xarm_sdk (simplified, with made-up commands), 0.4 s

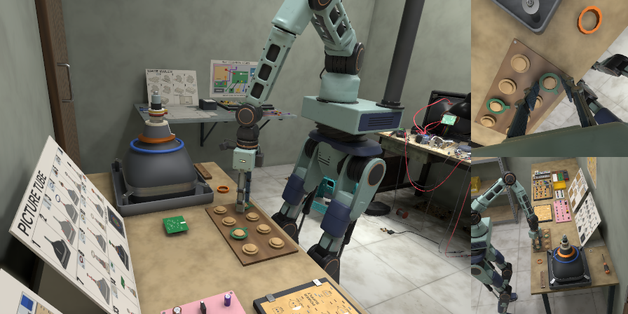R 427 68 27, -1 0 -100, -67 -74 0, 56. Base. Camera 857 801 480, -44 -83 -34, -89 45 6
arm.set_servo_cartesian([427.1, 67.6, 26.6, 179.7, 0.4, -42.4])
arm.set_gripper_position(342)
base.move(0.0, 0.0, 0.0)

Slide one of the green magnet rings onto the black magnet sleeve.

arm.set_servo_cartesian([427.3, 67.9, 26.2, 180.1, 0.0, -42.5])
arm.set_gripper_position(231)
base.move(0.1, 0.0, 0.0)
